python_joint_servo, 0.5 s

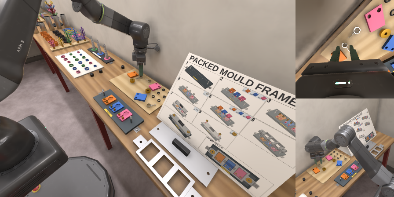R joints -3 58 60 0 62 49, 694 -31 52, 0 0 -100, -72 -69 0, 31. Torso joints 437. Camera 193 -479 482, 57 44 -69, 63 -78 2
arm.servo_j([-0.054, 1.004, 1.055, -0.001, 1.083, 0.861])
arm.gripper.move(0.031)
torso.move(0.437)

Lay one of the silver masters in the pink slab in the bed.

arm.servo_j([-0.053, 1.003, 1.056, 0.002, 1.081, 0.797])
